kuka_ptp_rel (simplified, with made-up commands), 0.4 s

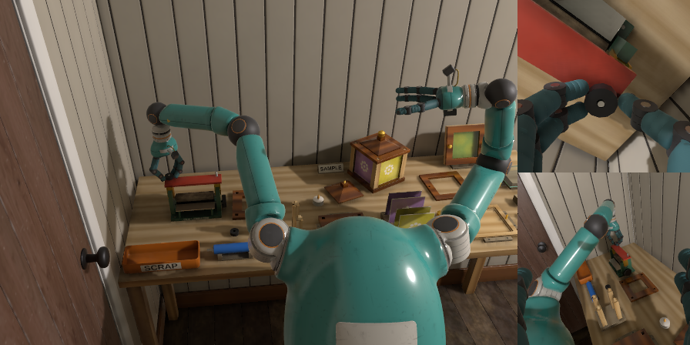R joints 118 66 12 113 118 -85 125, 311 -123 1294, 22 96 -19, 96 -25 -16, 126, tips 0 -75 146, 12 74 147, -12 74 147. L joints 155 40 114 69 -129 -85 -122, 499 567 943, 1 0 -100, -60 80 0, 26, tips 0 22 145, 12 -21 146, -12 -21 147. Torso joints 300. Base. Camera -812 234 1878, 81 2 -58, 0 -100 -3

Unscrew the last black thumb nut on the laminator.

R: PTP_REL {A1 0.07, A2 -0.01, A3 -0.08, A4 -0.04, A5 -0.02, A6 0.00, A7 -0.01}
L: PTP_REL {A1 -4.32, A2 -2.03, A3 -5.58, A4 0.49, A5 6.70, A6 -4.08, A7 33.66}
L: GRIP(7.4)
L: SET_thumb({thumb_x 0.0, thumb_y -6.0, thumb_z -1.9})
L: SET_index({index_x 0.0, index_y 4.3, index_z -1.2})
L: SET_middle({middle_x 0.0, middle_y 4.9, middle_z -1.3})
